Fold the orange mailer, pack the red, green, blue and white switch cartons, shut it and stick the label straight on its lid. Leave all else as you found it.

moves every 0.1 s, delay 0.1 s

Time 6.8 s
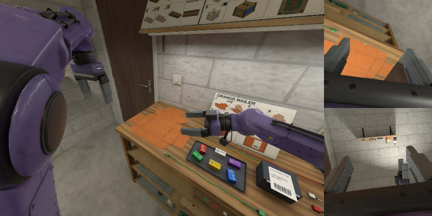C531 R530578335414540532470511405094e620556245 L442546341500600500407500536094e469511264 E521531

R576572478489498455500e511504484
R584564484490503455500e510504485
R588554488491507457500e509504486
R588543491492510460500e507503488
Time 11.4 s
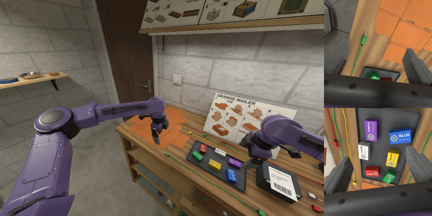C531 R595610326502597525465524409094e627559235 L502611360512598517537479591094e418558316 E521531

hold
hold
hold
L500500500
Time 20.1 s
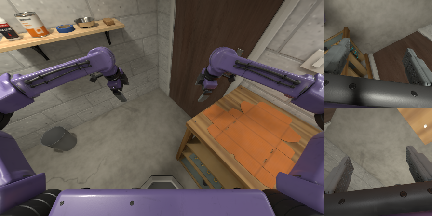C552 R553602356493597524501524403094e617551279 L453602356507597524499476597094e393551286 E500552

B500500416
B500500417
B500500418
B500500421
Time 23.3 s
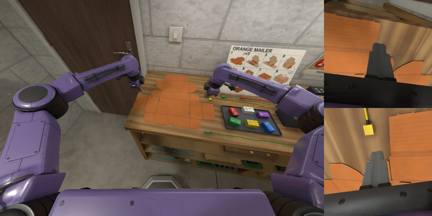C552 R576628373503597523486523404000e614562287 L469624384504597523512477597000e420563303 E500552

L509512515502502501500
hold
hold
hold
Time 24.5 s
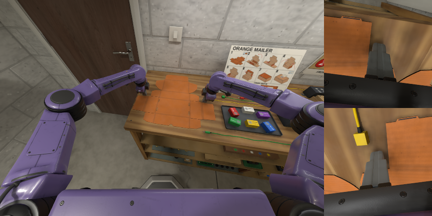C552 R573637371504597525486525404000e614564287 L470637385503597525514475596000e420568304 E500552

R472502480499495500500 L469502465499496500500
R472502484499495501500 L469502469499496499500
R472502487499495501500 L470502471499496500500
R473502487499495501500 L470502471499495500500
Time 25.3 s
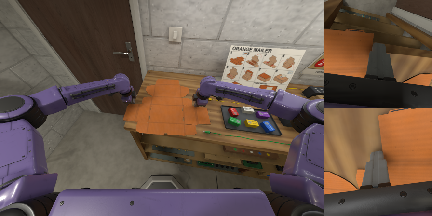C552 R557637361502597525496525403000e612562290 L451637366501597525504475597000e396563291 E500552

R472500487499496501500e493500506 L472500472499496501500
R476490490500496501500e495497504 L482488482499497500500
R481478492500498501540 L495479493498498500540
R476473483502499501540 L520479500495500498540e511492509
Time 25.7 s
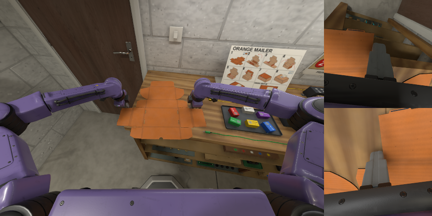C552 R549635358500597524500524403009e611561291 L444635359501597524500476597009e390562284 E500552

R467475471503500501540 L544486501493501497540e525495522
R457479460503500501540 L559492500491501495540e535496529
R452481456504500501540 L564496499490500495540e540497530
R450482454504499502516 L565497499489500494516e543499529
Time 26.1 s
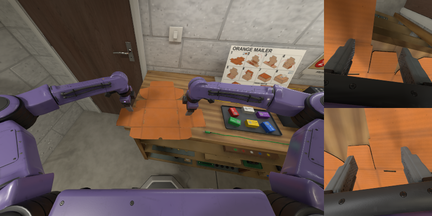C552 R537627347499596528500528404089e608556291 L460631359505599516500484599089e399560292 E500552

R450482453504499502500 L566498499489501494500e545502527
R450482454504499502500 L567497499490501494500e547505525
R452483453504499501500 L563500498491501494500
R462491452505499501500 L546509499493500495500
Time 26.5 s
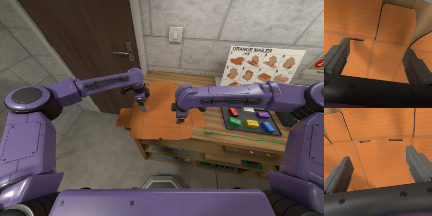C552 R520621332497594533500533406094e601549294 L481631359511599503500497600094e414561301 E500552

R474500450506500501500e479482504 L526519499
R486509448508500501500e484487503 L511522500
R494513450509500500500e485489503 L504517500
R499511463 L501510500
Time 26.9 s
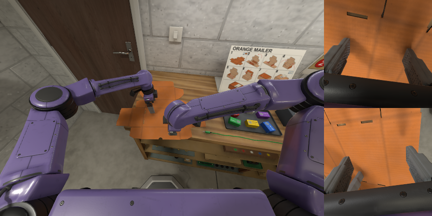C552 R514622315497591541500541409094e595543295 L488636359514599500500500600094e420564304 E500552

hold
hold
hold
hold
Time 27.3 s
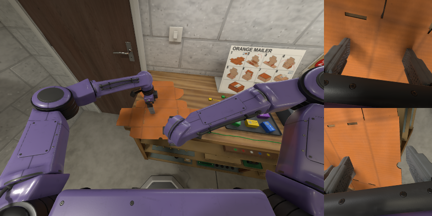C552 R514624310497590544500544410094e593542296 L488636359514599500500500600093e420564304 E500552

hold
R497510498503500500500
R495521497505501500500
R494530496507501500500
R495532499507501500500e475513515
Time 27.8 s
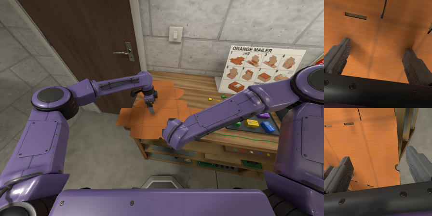C552 R513629309497588548499548412094e588543298 L488636359514599500500500600093e420564304 E500552

R497529504506500500500e483517513
R499523511505500500500
R500515519
R501505524
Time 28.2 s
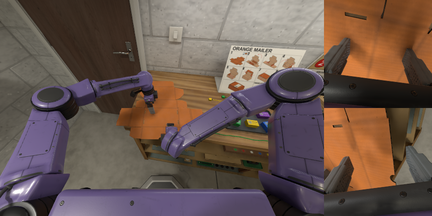C552 R512637312497585553499553415094e583548302 L488636359514599500500500600093e420564304 E500552

R501490520501500500500
R501476514502500500500e511490493
R500466507
R500462506503500500490
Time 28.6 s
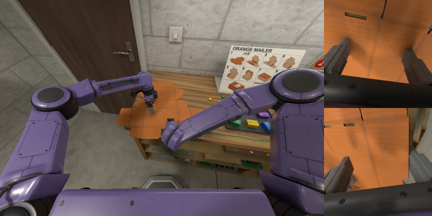C552 R512632317497584554499554416094e586546300 L488637359514599500500500600093e420564304 E500552

R499465511499500501500
R499470518495500501460
R499481527490500501460
R499490534486500501478e513511499
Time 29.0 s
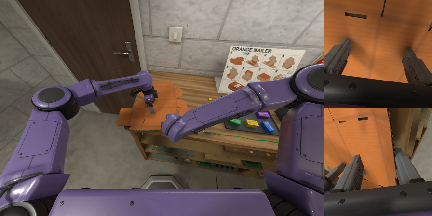C552 R512622321497586550499550413046e591542296 L488636359514599500500500600092e420564304 E500552

R500501536484501501500e508517504
R500508536483501501495e502522508
R500516532481500501500 L499505499
R499520528480500501497
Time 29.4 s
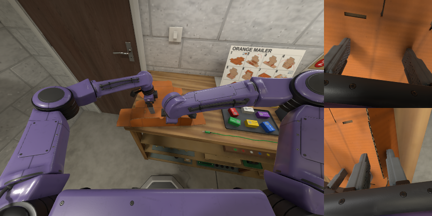C552 R512624332497595532499532405031e593548298 L488637359514599500500500600093e420565304 E500552

R499517519485500501500
R500510510491500501500
R500498496493500500500
R500490485491500500500
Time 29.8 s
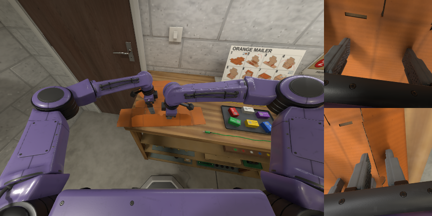C552 R512627336496598518499518402028e591551300 L488637359514599500500500600093e420565304 E500552

R503488477490500502500
R506491472489500505488e519502492
R509495470490500508500
R510499470490500509500
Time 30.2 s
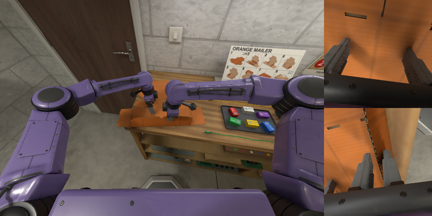C552 R514624328492599507499506400017e596551298 L488637359514599500500500600093e420565304 E500552

R508500478493500507500
R504500488496500504484 L498501499
L492484500499498499500
L484466501497492498477
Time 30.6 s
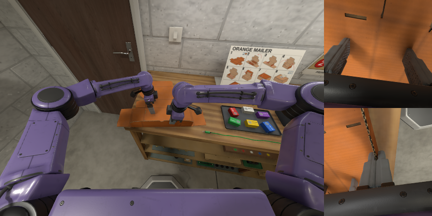C552 R516624322486599501499501400003e601553295 L488636358514599500499500600094e419564303 E500552

L476459503492475495500e480482490
R502500498 L470466504485458492500e478486489
R504501499499499500500 L466475506480445489500e474492487
R506501501 L463479508478439488500e471494485
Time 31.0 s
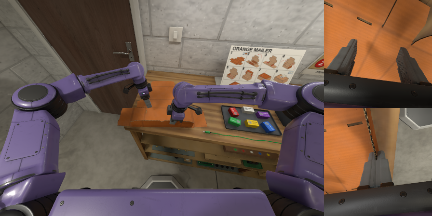C552 R516624322486599501499501400003e602553295 L479624360523597494463514592071e412559300 E500552

R505501502 L462480509478437487500e469494483
L462480510478437487500e468493480
L463480510478437487500e469493479
R501501500 L464481510479440488500e471494479
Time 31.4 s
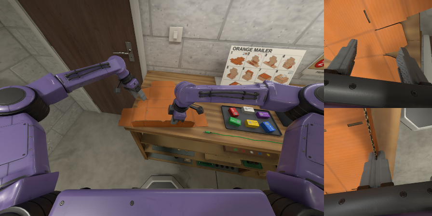C552 R518624322486599500500500400003e603553294 L467618363542591495418540540071e402557294 E500552

L474487508484457491500
L486493504491476495500
hold
hold
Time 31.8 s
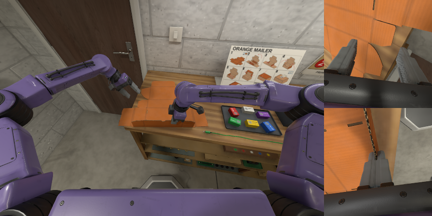C552 R518624322486599500500500400003e603553294 L460614365550587500413550501071e397555290 E500552

hold
hold
R501499500500500502500 L497516501500500494500
R503496500500500505500 L496530502500500488500
R503494500500500507500 L498538502500500485500
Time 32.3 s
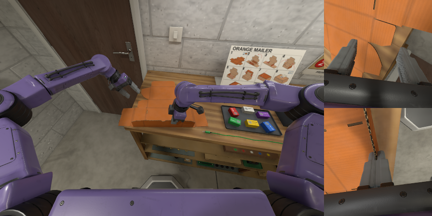C552 R518624322485599500500500400003e604554294 L460617365553585500415553500071e395558290 E500552

R503493500500500507500 L505534502500500487500
R503494500500500505500 L516524501500500491500
L526515500
R501498500500500502500 L532509499e510505508
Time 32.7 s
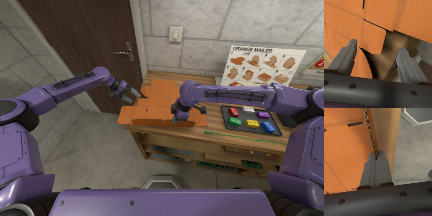C552 R519622322479598500500500400003e608555291 L462627365564577499423564500071e396565291 E500552

R500500500 L532506499e511504509
R498503500500500499500 L523504499
R497505500500500496500 L514501500500500501500
R496506500499500494500 L511493500501500506500
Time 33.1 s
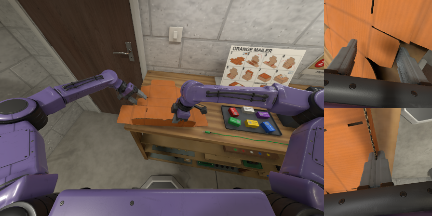C552 R519622322479598500500500400003e607554292 L471629365564577499423564500071e399566293 E500552

R496506500500500494500 L515486500501500512500
R497505500500499496500 L522482499500500517500
R499503499500499498500 L529483499500500520500
L533488499500500522500
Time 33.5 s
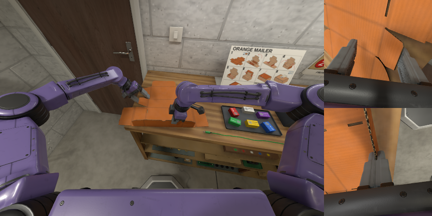C552 R518624322486599500499500400003e603553294 L476625365554584500416554500071e406558296 E500552

L535495500501499522500
L535503500501499522500e554481516
L535511500501500521500e557490515
L533519500500500521500e558499513
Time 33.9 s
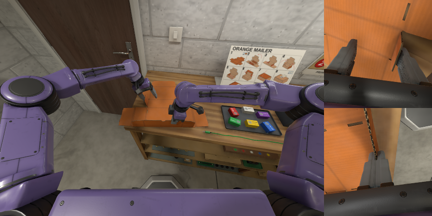C552 R518624322486599500499500400003e603553294 L487624365532595500405532500071e422551302 E500552

L529525500500500520500
L521528500500500515500
L513527500501500510500
L506518500
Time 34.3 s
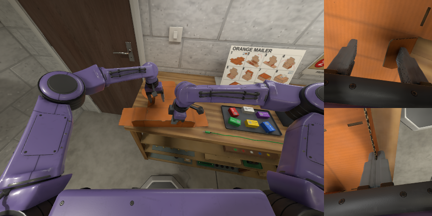C552 R518624322486599500500500400003e603553294 L496632365511599499401511500071e438553305 E500552

L501508500
L494487500
L486468500
L477455500
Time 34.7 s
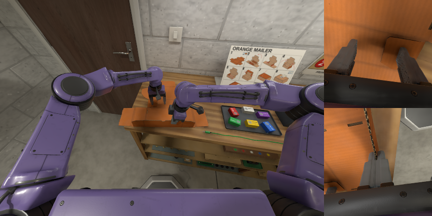C552 R518624322486599500500500400003e603553294 L496633365508600500400508500071e438551304 E500552

L471453498500501500500e473476489
L470459490500508500500
L470468478501517500474
L473480462503529499500
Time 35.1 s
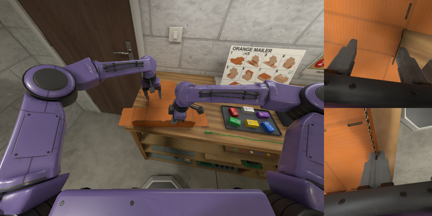C552 R518624322486599500500500400003e603553294 L487618364509600501400509504070e428543300 E500552

L475490448504539499500e444488477
L477497438505546499500e441495474
L478500434505550499500e442502473
L479501432505551499500e445507471
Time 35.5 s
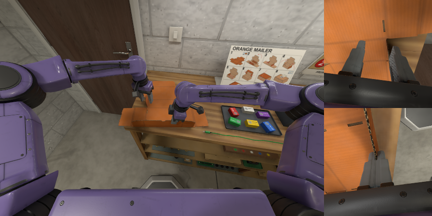C552 R518624322486599500500500400003e603553294 L479615347510599502411508545045e410540292 E500552

L479500432505551499500e448511469
L479501432505551499500e451515468
L479501432505551499500e454518466
L479501432505551499500e457520464
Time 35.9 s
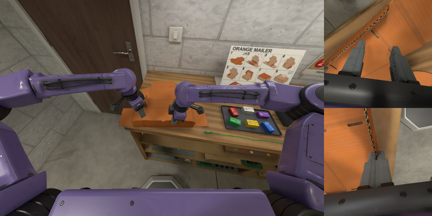C552 R518624322486599500500500400003e603553294 L473615325513599502450505586045e393545281 E500552

L480501436505549499500e462521464
L485501453503535500500e474516474
L492501474501520500500
hold
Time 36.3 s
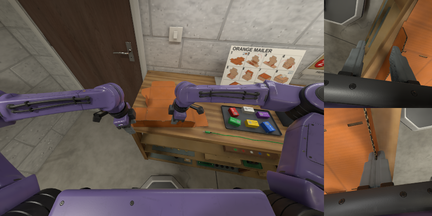C552 R518624322486599500500500400003e603553295 L467616307514599501496499600045e383550272 E500552

hold
hold
hold
L501519501
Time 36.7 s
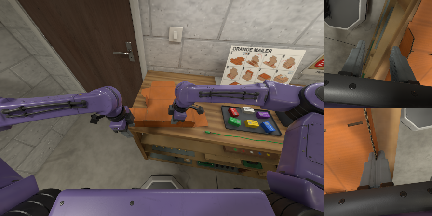C552 R518624322486599500500500400003e603553294 L467616305514599500500500600045e383550272 E500552

L503535506
L503535519
L504521533500499500500
L507508543e518502523
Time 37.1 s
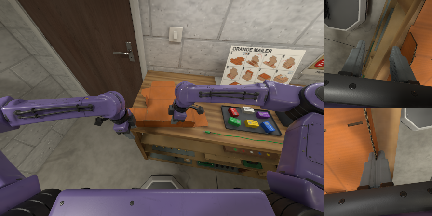C552 R518624322486599500500500400003e603553294 L467625309514599499500501600045e385553276 E500552

L513503545e522500526
L524500538501500500500e528498529
L535500529e534495531
L543500517e537494530
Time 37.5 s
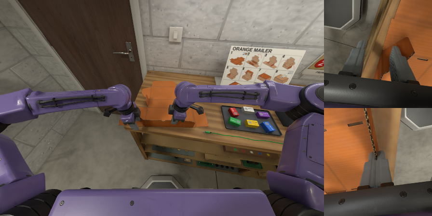C552 R518624323486599501498500400003e603553294 L472626322514599499500501600044e394552286 E500552

L546500508e538494527
L537500498
L525500491
L512499491
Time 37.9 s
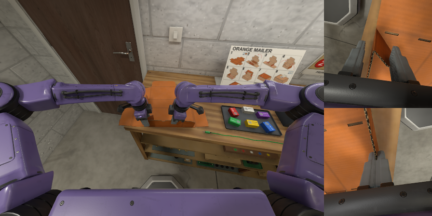C552 R518624322486599500500500400003e603553294 L485626324513599500499500600045e403550293 E500552

L504497494500500499468
L499487498
L497475500500500500487
L503471499
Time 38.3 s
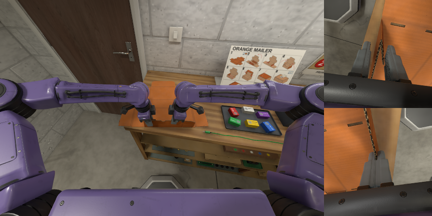C552 R518624322486599500500500400003e603553294 L487624323514599500499500600013e404548292 E500552

L510477497
L511500497e507501505
L507521499
L503525500
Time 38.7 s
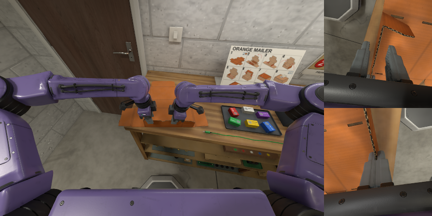C552 R518624322486599500500500400003e603553294 L489618322514599500499500600030e405546293 E500552

L500517500
hold
hold
hold
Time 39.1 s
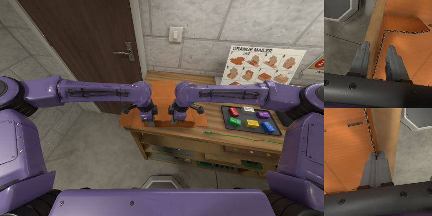C552 R518624322486599500500500400003e603553294 L490624322514599500499500600030e406548293 E500552

hold
L500500500500500500470
hold
hold
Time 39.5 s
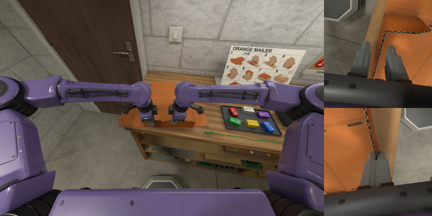C552 R518624322486599500500500400003e603553294 L489624322514599500499500600002e406548293 E500552

hold
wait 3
R501498500500500500540
R505484500500500500540e505496495
R512471497500500500522e513491488
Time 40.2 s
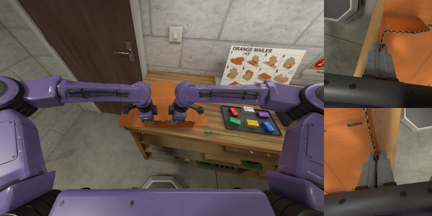C552 R518624322486599500500500400038e603552294 L489624322514599500499500600003e406548293 E500552

R525471485e526493478
R539482472
R549493463
R552500460 L501500500
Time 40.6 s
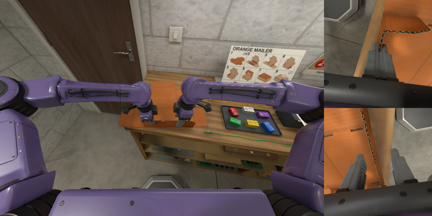C552 R527616317486599500500500400045e614551285 L490624322514599500499500600003e406548293 E500552

R545509466
R535519476
R521527493
R510529509e503516501
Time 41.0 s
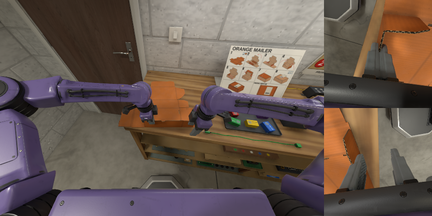C552 R541619307485599501500501400045e625557273 L489624322514599501499500600003e406548294 E500552

R502522525
R497512536
R492504541
R485501540
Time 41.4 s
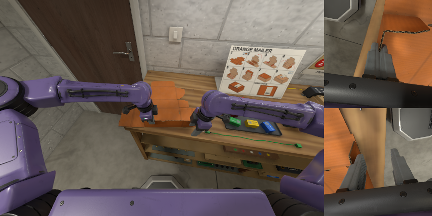C552 R542626315486599500500500400045e622558278 L490624322514599500499500600003e406548293 E500552

R474500531
R465500522e470496531
R458500512e468496530
R457500505e468497527
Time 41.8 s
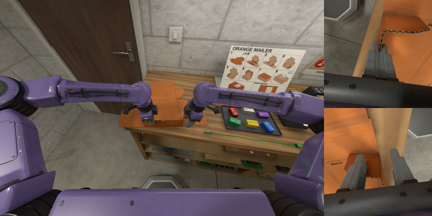C552 R533626325486599499500499400045e612556288 L489624322514599501498500600003e406548293 E500552

R466500496
R477500490
hold
R496497494500499501468
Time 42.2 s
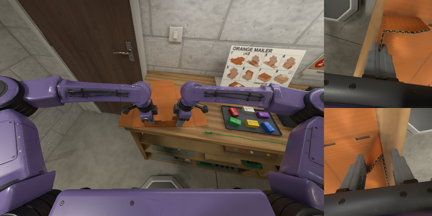C552 R523626324486599500500500400045e607555292 L490624322514599501499500600003e406548293 E500552

R502483498
R506468502499502501493
R512463511495514503500
R517468520490528505500e511491488 L500500499
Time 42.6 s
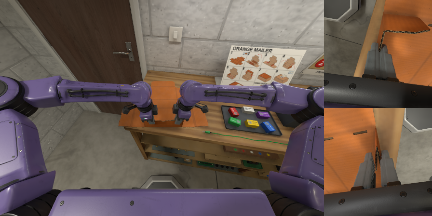C552 R523620323485599500499499400031e608551290 L490624322514599500500500600003e406548293 E500552

R522478529486541508500e512498489 L500500495
R525486535483549510540e513503490 L500500490
R528494539482553511500e512505491 L500500485
R530499541481554511500e511506492 L500500483
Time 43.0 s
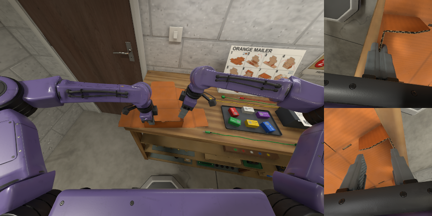C552 R530613333475597493457482412071e612551287 L490624320514599501499499600003e405548293 E500552

R531503542481554511500e511510493 L500500482
R532505543481554511500 L500500483
R532506544482554511500 L500500488
R531506542483552510500
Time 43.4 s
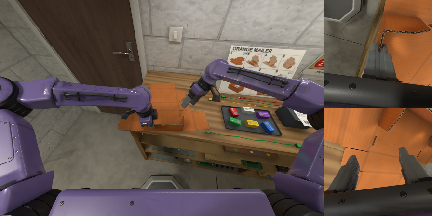C552 R540613347458591493419459458071e615554285 L490624315514599501499499600003e404547292 E500552

R522504531488537507500
R513502517493521504500
hold
hold
